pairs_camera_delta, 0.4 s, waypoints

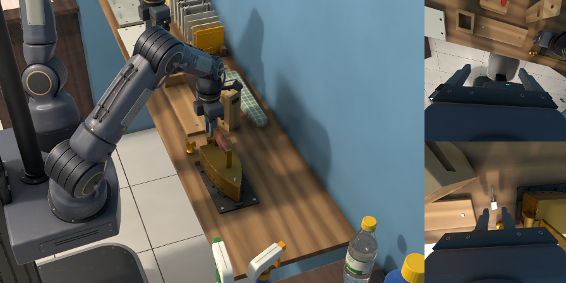R -4 -30 1769, 3 79 61, 36 56 -75, 28. L -162 -302 1731, 1 75 66, 48 57 -66, 110. Base. Camera 2018, -1 -75 -66

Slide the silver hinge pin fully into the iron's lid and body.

R: position x=+1 y=+24 z=+22 rotation rx=-0.1 ry=+0.2 rz=+0.2 | L: position x=+0 y=+0 z=+0 | base forward=+0 left=+0 turn_left=+0.0
